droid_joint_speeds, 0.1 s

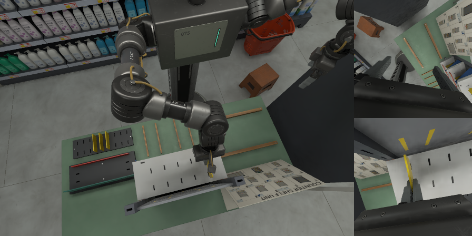R joints 111 9 -112 91 -69 4 -8, 600 -83 360, 29 0 -96, 0 -100 0, 3. L joints 158 50 -135 126 -78 38 -162, 381 380 508, 0 0 -100, 71 -70 0, 110. Torso joints 823. Base. Camera 667 -220 1109, -35 8 -93, 23 97 -1

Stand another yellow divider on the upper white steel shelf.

[-0.12, -0.10, -0.07, -0.08, 0.00, -0.06, -0.01, 1.00, 0.02, 0.01, 0.00, 0.02, -0.01, 0.00, 0.00, 0.00, 0.000, 0.000, 0.000, 0.00]
